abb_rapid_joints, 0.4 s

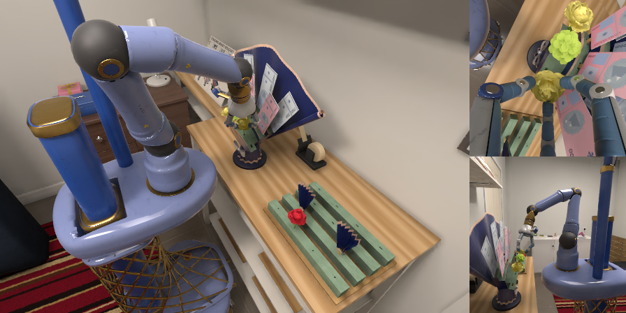R joints -48 -31 -51 141 -2 43 -4, 364 19 258, 26 37 -89, 96 0 28, 40, tips 0 -29 146, 24 14 146, -24 14 146. Torso joints 594. Base. Camera -6 -645 754, 34 68 -65, 89 -46 -2
MoveAbsJ [-48.4,-31.3,-51.0,140.8,-2.4,43.3,-3.6], vmax, fine, tool0;
g_MoveTo 40.2;
Set_thumb [0.0,-28.5,146.1];
Set_index [24.1,14.3,146.0];
Set_middle [-23.9,14.1,146.0];
Set_torso [593.6];
Set_base [0.0,0.0,0.0];

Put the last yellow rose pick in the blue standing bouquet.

MoveAbsJ [-53.1,-27.8,-56.0,142.6,0.1,37.6,-6.2], vmax, fine, tool0;
g_MoveTo 25.1;
Set_thumb [0.0,-18.0,142.5];
Set_index [13.2,7.6,141.6];
Set_middle [-13.0,7.4,141.7];
Set_base [0.0,0.1,0.0];
